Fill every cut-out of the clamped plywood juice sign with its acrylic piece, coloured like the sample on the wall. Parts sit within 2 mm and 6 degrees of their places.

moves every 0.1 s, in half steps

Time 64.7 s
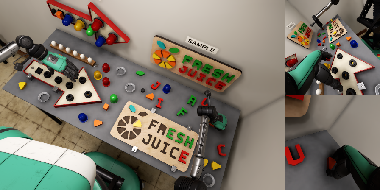C566 R609733317503600499599497489024t515520625i515574625m507544574r490540566l479539560e554685239 L416702364500600500404500528096t515512623i521394624m504394625r487393622l472396602e344650308

Rt501507499i501491499l500500499
Rt501515497i502483497m500500497r500500497l501500497
Rt501520495i502480495
R498496499m500500497r500500497l501501497
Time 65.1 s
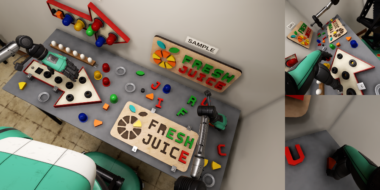C566 R609733317503600499599497489022t515520624i515572625m507544572r490540564l479539557e554685239 L416702364500600500404500528096t515512623i521394624m504394625r487393622l472396602e344650308

R498482499t502521495i503480495m500500497r500500497l501500498
R497466500i503480495m500500497r500500497l500500498
R486462502502494501500m500500497r500500497l500500498
R468468499499484502500e513498475
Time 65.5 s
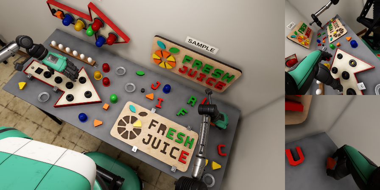C566 R608727318503600499599497490022t515521624i515572625m507544568r490540560l479540555e555685238 L416702364500600500404500528096t515512623i521394624m504394625r487393622l472396602e344650308

R441474499499470502500m500500497r500501497l500501498e513504458
R418478500500458500500e509510450
R400488502500450500500m500500497l500501498e505512445
R387496502500444500500m500501498r499501499e504510446
